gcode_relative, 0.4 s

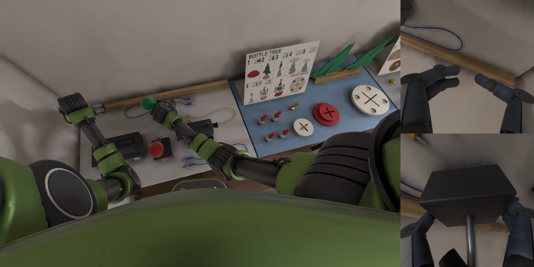R 571 168 67, 30 37 -88, -79 62 0, 103, tips 0 -59 146, 12 62 147, -12 62 147. L 543 470 156, 48 -14 -87, -25 92 -29, 24, tips 0 21 130, 12 -20 131, -12 -20 131. Base. Camera 94 -2 895, 36 -3 -93, -9 -100 0

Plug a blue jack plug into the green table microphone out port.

T1 G91 G1 X0.0 Y-0.4 Z-13.4 A0.3 B0.3 C-0.3 S88.8
T2 G91 G1 X0.0 Y0.0 Z0.0 A0.0 B0.0 C0.0 S24.2
